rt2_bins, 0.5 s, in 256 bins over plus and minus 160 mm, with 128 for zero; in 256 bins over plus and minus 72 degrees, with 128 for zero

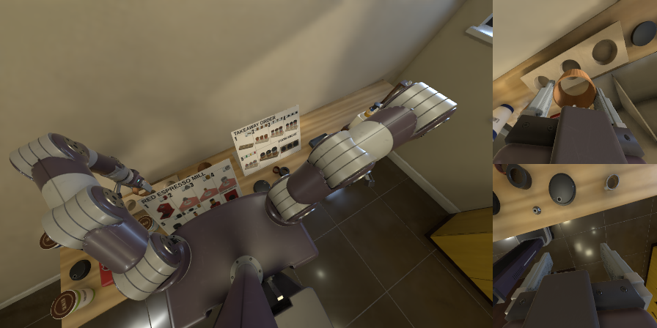R 96 -545 228, 0 0 -100, 0 -100 0, 94. L 451 340 161, -1 3 -100, -56 -83 -2, 75. Base. Camera -1 -27 933, 42 -18 -89, -40 -91 0

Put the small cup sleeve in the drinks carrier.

0 128 129 128 128 128 128 0 122 215 88 125 127 156 62 128 128 128
